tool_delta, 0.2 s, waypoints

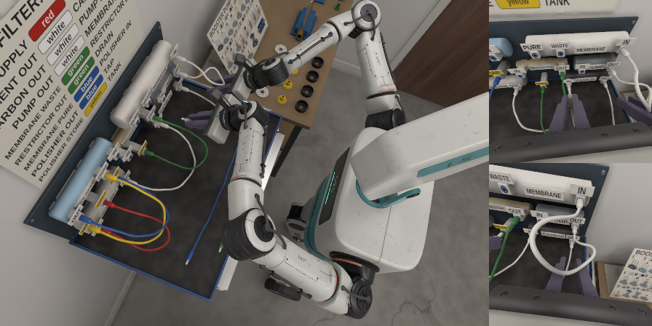R -16 901 628, -67 70 25, 35 0 94, 24. L -75 858 475, -63 71 32, 35 -10 93, 12. Base. Camera 1030, 9 92 37, 100 -10 0

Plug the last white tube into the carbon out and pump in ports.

R467500461497499503500 L503536518492500493488 B500500500
